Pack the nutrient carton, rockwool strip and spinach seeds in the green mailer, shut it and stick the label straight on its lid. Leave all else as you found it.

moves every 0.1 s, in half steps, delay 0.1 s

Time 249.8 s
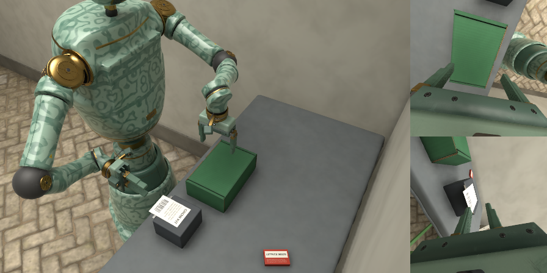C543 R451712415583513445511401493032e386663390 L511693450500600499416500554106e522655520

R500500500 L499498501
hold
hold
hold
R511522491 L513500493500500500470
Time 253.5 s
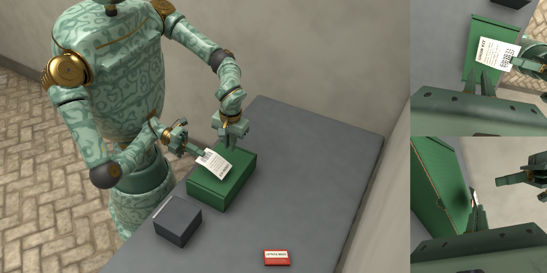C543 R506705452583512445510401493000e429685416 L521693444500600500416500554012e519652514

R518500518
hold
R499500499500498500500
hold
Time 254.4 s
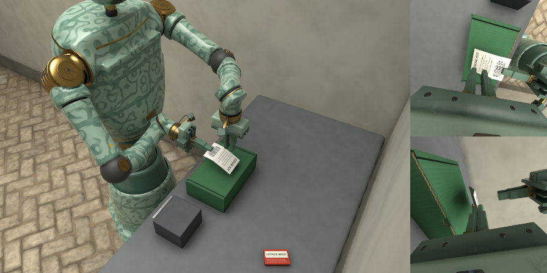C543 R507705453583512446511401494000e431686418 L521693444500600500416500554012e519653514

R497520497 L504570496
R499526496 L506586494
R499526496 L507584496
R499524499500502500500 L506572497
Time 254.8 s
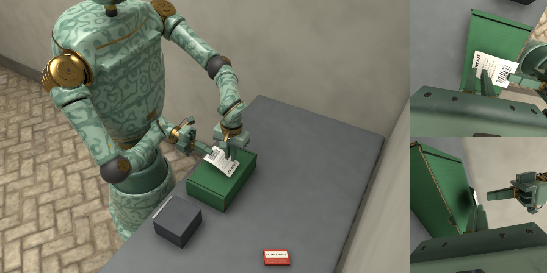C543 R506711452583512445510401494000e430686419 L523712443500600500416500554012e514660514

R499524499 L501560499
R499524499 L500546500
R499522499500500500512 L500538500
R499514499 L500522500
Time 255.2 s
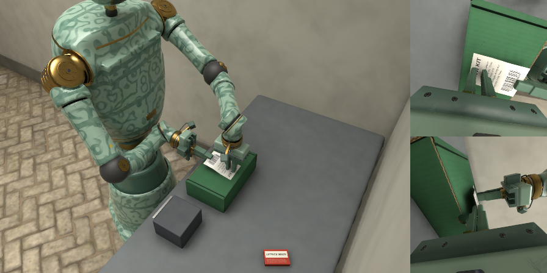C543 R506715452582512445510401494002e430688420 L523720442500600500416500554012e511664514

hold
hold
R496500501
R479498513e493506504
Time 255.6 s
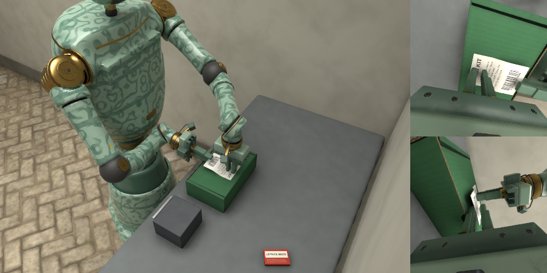C543 R506716452583512445510401494012e430688420 L523720442501600500416501554012e511664514

R462494524e483514509
R455492523e476516507
R465488504500500500508 L499506501
R465482479 L493490507
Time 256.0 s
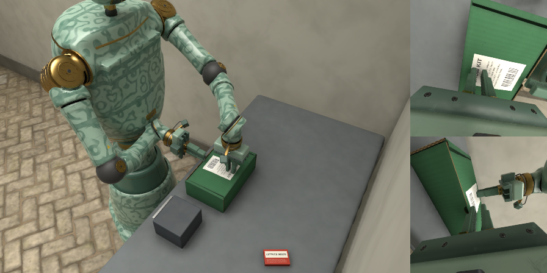C543 R498714455583513445511401494020e425690421 L523720442501600500416501554012e511664514

R455474458500500500510 L483478511
R437464438e449474435 L466478520
R427456425499502499510e439462425 L455494529
R425454420e430450423 L468516521
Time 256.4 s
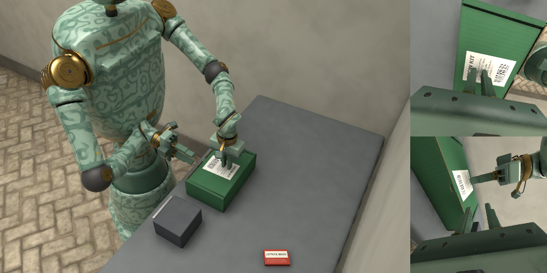C543 R485708443583513445511401494040e414685408 L517718446501600500416501554012e513667518

R429456424e432446430 L487528510
R454474452 L496520504
R484490482 L497504503
L492490506
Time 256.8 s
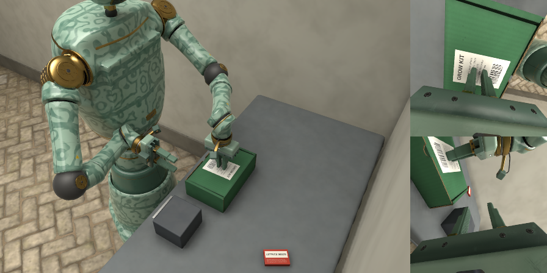C543 R476702433583512445511401494040e405677398 L515721448501600500416501554012e513669520

L482476513e503502506
L468478521
L456496527
L468516521
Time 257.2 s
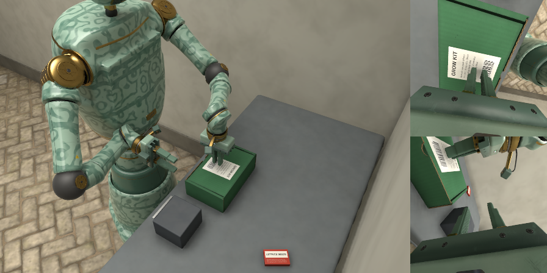C543 R476702433582512445510401494040e405677398 L508718452501600500416501554012e514671523

L486526511
L496520501
L497508500
hold
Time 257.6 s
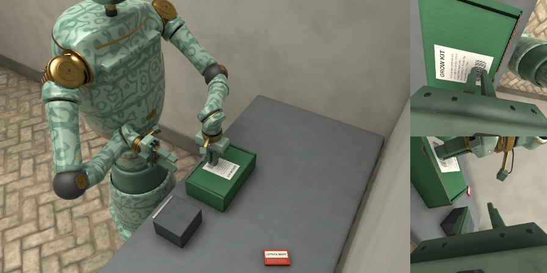C543 R476702433582512445511401494040e405677398 L507721453501600500416501554012e513673524

R500500500
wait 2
L497472500501500501503
L499436499501500501530
L503404497
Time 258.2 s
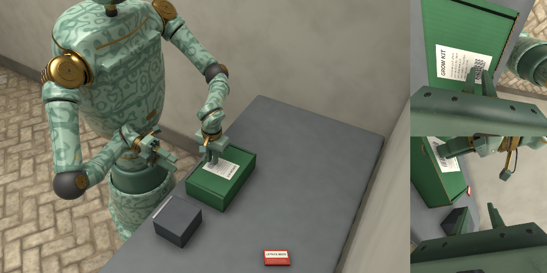C543 R476702433582512445511401494040e405677398 L507712452500600500416500554042e515670523

L506390497500500500528
L508384497
L508388497e531420483
L503430497
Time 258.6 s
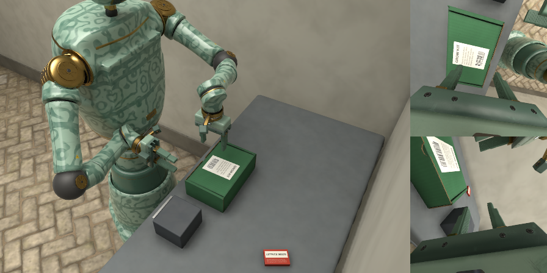C543 R476702433582512445510401494040e405677398 L508692452501600500416501554070e523654520

L500472497
L500496500
hold
hold
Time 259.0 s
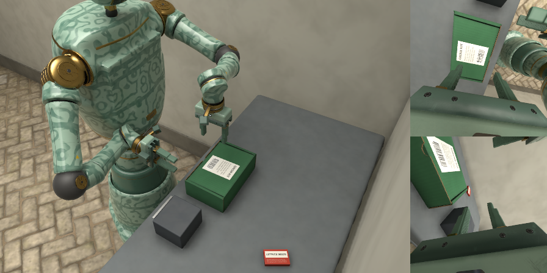C543 R476702433582512445511401494040e405677398 L508688452500600500416500554070e523651520

hold
hold
hold
hold
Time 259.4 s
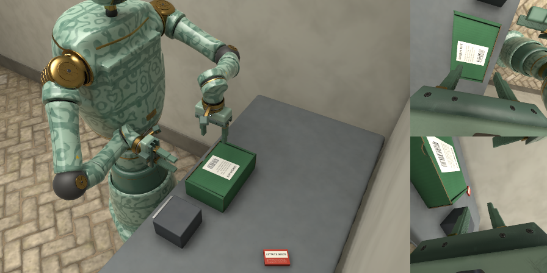C543 R476702433582512445511401494040e405677398 L508688452500600500416500554070e523651520

hold
hold
hold
hold
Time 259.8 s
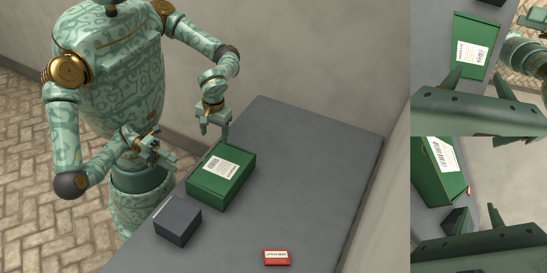C543 R476702433582512445511401494040e405677398 L508688452500600500416500554070e523651520

done
